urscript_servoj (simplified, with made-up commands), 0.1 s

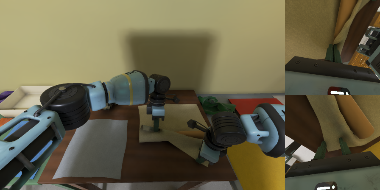R joints 112 57 -112 132 73 -73 21, 351 -237 835, -1 0 -100, 84 -55 -1, 42. L joints 105 -5 -96 58 107 -93 -29, 455 -61 860, -43 1 -90, -90 2 43, 2. Torso joints 425. Base. Head 0 45. Camera 186 0 1337, 71 0 -70, 0 -100 0
right: servoj([1.9605, 0.9953, -1.9540, 2.3029, 1.2729, -1.2806, 0.3649])
right: rq_move(157)
left: servoj([1.8372, -0.0846, -1.6802, 1.0101, 1.8695, -1.6173, -0.5067])
left: rq_move(250)
set_torso([0.425])
set_base([0.000, 0.000, 0.0000])
set_head([-0.0002, 0.7786])

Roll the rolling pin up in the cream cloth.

right: servoj([1.9536, 0.9933, -1.9564, 2.2983, 1.2656, -1.2763, 0.3650])
left: servoj([1.8369, -0.0854, -1.6803, 1.0080, 1.8696, -1.6178, -0.5079])
left: rq_move(243)
